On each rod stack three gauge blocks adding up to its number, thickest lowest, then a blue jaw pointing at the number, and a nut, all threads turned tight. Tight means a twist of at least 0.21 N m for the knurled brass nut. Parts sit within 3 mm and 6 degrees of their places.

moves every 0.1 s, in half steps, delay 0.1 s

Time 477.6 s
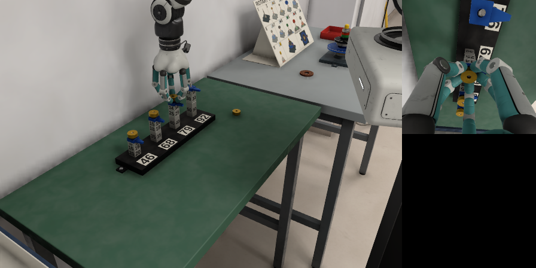C532 R477618495500600500508500400022t500481647i517494646m512514646r489516647l481495646e534482455

R497500497499606498500
R497502497500606500500
R497502497500604500500
R497500497500604500500
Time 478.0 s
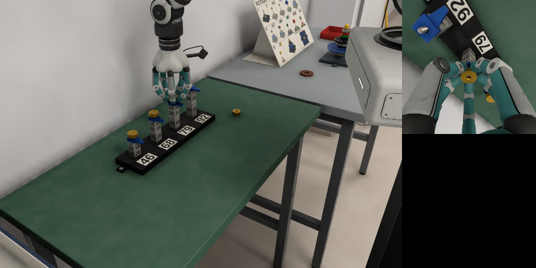C532 R477618495500600500435500424022t500481647i517494646m512515646r489516646l482495646e534482455

R497500499500604500500i484507490m488488490l519502489
R497500499500604500500
R497500497500606500500
R495500498500606500500
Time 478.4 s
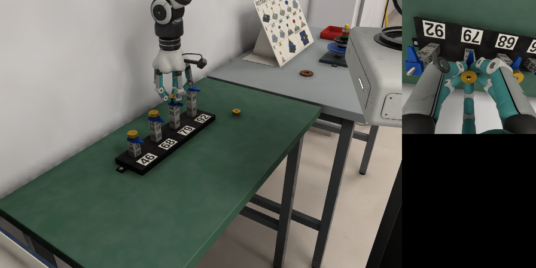C532 R477618495500600500400500492022t500481647i517494646m511515646r488515647l482494646e534482455

R495500498500604500500
R497500499500604500500
R497500499500606500500
R496500499498606501500
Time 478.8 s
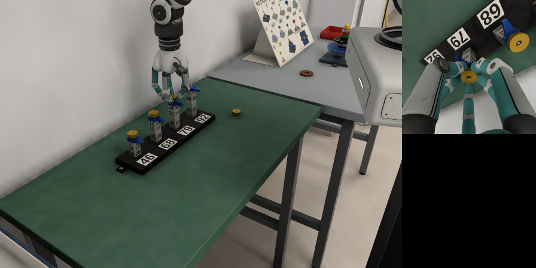C532 R477618495500600500424500565022t500481647i518495646m511516646r488515647l482494646e534482455

R496500499498604501500m488487490r512485489l518504490
R497500499500604500500
R497500499502604499500
R497500499500604500500
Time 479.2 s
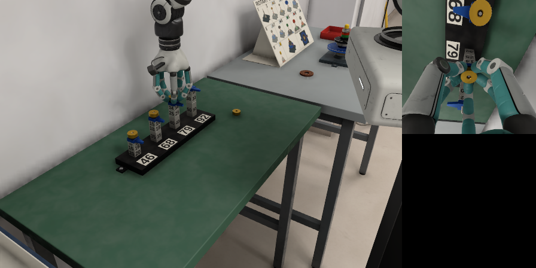C532 R477618495500600500492500600022t500481647i518495646m511516646r488515646l482494646e534482455

R497500499500606500500i483505490l518505490
R497500499500606500500
R497500499500604500500
R497500499500604500500
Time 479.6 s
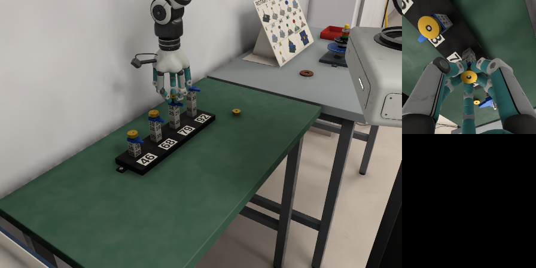C532 R477618495500600500565500576022t500481647i517495646m511516646r488515647l482494646e534482455

R497500499500604500500
R497500499500604500500
R497500497499594498500
R497500497499578498500
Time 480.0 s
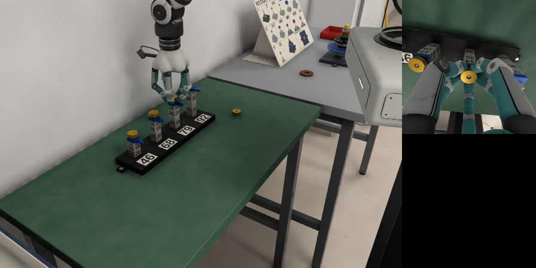C532 R477618495499600500600501509022t500481647i517494646m511515646r488515647l482495646e534482455

R497500497500550500500
hold
hold
Rt500512494i485505492m489488492r511486491l517503491
